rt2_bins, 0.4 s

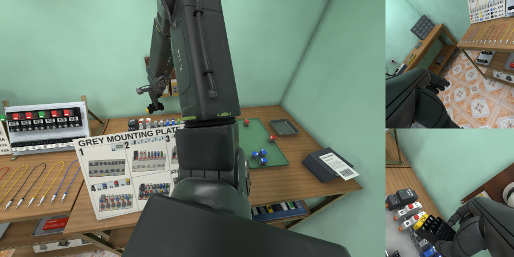R 391 -599 1012, -1 -1 -100, 69 -72 0, 13, tips 15 21 104, 15 57 105, 6 38 52, -9 36 47, -18 35 43. L 506 257 1161, 0 0 -100, -100 0 0, 81, tips 13 10 103, 18 -89 104, 3 -90 105, -11 -90 102, -24 -88 86. Base. Head -75 43. Camera 74 -81 1404, 19 -71 -68, -97 -26 0

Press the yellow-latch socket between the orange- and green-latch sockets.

0 143 159 134 129 129 244 253 128 128 128 128 128 128 128 128 128 128 128 128 128 128 128 128 128 128 128 128 128 0 128 128 128 128 128 128 128 128 128 128 128 128 128 128 128 128 128 128 128 128
